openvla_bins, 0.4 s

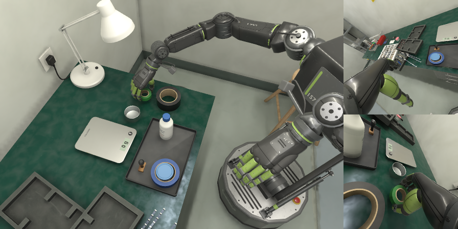R -124 -94 1158, -4 56 83, -74 54 -40, 53, tips 15 12 124, 21 79 125, 4 80 126, -13 72 121, -28 74 109. L 218 125 640, -2 56 83, 90 -36 27, 96, tips 15 12 123, 21 -106 124, 4 -106 125, -13 -107 122, -28 -104 102. Camera 955, 3 -56 -83

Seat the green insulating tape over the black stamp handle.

128 167 73 129 116 110 101 128 128 128 128 128 128 128 128 128 128 128 128 128 128 128 128 128 128 128 128 128 255 128 128 128 128 128 128 128 128 128 128 128 128 128 128 128
